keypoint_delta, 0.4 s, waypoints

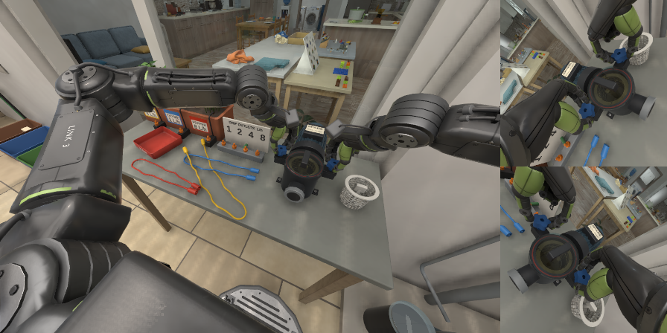R 236 333 332, 1 100 0, 2 0 100, 26, tips 17 26 124, 24 66 125, 5 68 125, -10 41 57, -21 40 52. L 96 328 395, -1 100 0, -81 0 -58, 28, tips 15 -25 124, 24 -68 125, 6 -68 125, -9 -41 57, -21 -41 52. Base. Head 24 46. Camera 481, 0 72 69, 100 0 0

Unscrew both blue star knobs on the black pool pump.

R501499500519500522480500479t498526491i498489497m500487495r499501499l500501499 L501499500531501496472501504t502477493i499511498m500511497r499498499l500500500 B500500500
